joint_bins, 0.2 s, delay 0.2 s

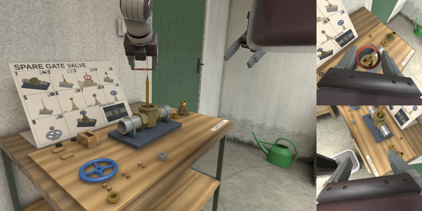R joints 58 16 35 130 65 43 -18, 259 -249 287, 36 58 -73, 92 -32 20, 94. L joints -6 32 33 104 125 41 13, 492 19 264, 46 -60 -66, -80 -61 -1, 65. Torso joints 873. Base. Camera 46 492 297, 60 -75 -26, -78 -63 2

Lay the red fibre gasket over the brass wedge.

128 128 128 128 128 128 128 255 128 148 135 111 136 135 117 163 128 128 128 128
